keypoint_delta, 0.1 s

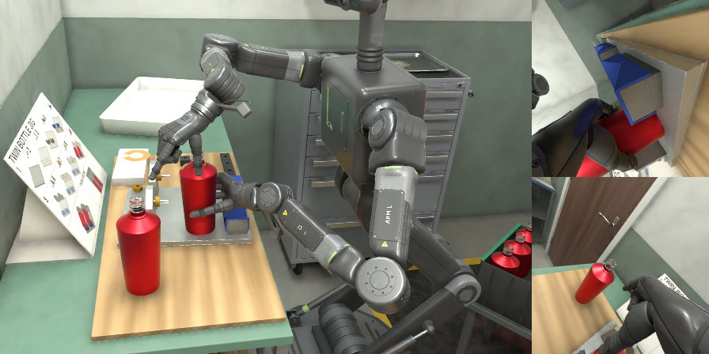R -171 540 1038, -15 98 -13, -74 -20 -64, 72, tips 17 -13 123, 15 106 124, 6 44 74, -10 40 66, -22 39 59. L -137 665 1117, -95 30 -8, 7 -3 -100, 71, tips 16 -3 125, 21 -93 128, 4 -86 126, -13 -89 122, -28 -100 105. Base. Camera 762, 2 46 89, 100 -5 0

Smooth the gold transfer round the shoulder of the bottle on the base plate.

R497504501495499496502501502t497500500i500500500m500500500r500500500l500500500 L499499499500501517502500484t498450491i499528500m501522494r501505499l500503502 B500500500
